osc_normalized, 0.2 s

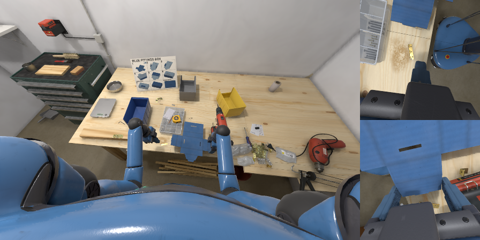R 443 -180 871, 2 7 -100, 100 -6 1, 86. L 415 195 924, 0 -39 -92, -100 -1 0, 0. Base. Camera 100 7 1684, 55 6 -83, 10 -99 0

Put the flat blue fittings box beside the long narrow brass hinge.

[0.004, -0.026, -0.121, -0.068, 0.002, 0.054, -0.58, 0.000, 0.000, 0.000, 0.000, 0.000, 0.000, 1.00, 0.000, 0.000, 0.000]
